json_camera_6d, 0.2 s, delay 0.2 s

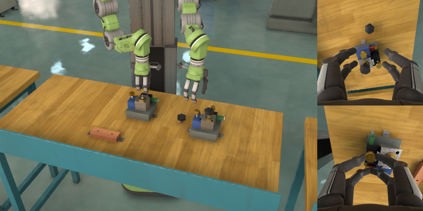R -72 -83 1649, 2 82 57, -18 56 -81, 17, tips 18 -16 145, 18 18 146, -18 5 141, -18 -4 141. L 161 -48 1490, 2 82 57, 54 -49 69, 64, tips 19 40 147, 18 -40 147, -18 -40 147, -18 40 147. Base. Camera 991, -2 -82 -57
{"right": {"position": [-0.072, -0.083, 1.649], "rotation": [0.983, 0.087, -0.159, -0.181, 0.563, -0.806], "gripper": 0.017, "thumb": [0.018, -0.016, 0.145], "index": [0.018, 0.018, 0.146], "middle": [-0.018, 0.005, 0.141], "ring": [-0.018, -0.004, 0.141]}, "left": {"position": [0.161, -0.048, 1.490], "rotation": [-0.842, -0.298, 0.450, 0.540, -0.488, 0.686], "gripper": 0.064, "thumb": [0.019, 0.040, 0.147], "index": [0.018, -0.040, 0.147], "middle": [-0.018, -0.040, 0.147], "ring": [-0.018, 0.040, 0.147]}, "base": [0.000, 0.000, 0.000]}

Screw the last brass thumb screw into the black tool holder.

{"right": {"position": [-0.071, -0.083, 1.649], "rotation": [0.991, 0.060, -0.120, -0.133, 0.567, -0.813], "gripper": 0.021, "thumb": [0.018, -0.018, 0.146], "index": [0.018, 0.019, 0.146], "middle": [-0.018, 0.006, 0.141], "ring": [-0.018, -0.006, 0.141]}, "left": {"position": [0.160, -0.049, 1.490], "rotation": [-0.842, -0.296, 0.451, 0.539, -0.487, 0.687], "gripper": 0.064, "thumb": [0.019, 0.040, 0.147], "index": [0.018, -0.040, 0.147], "middle": [-0.018, -0.040, 0.147], "ring": [-0.018, 0.040, 0.147]}, "base": [0.000, 0.000, 0.000]}
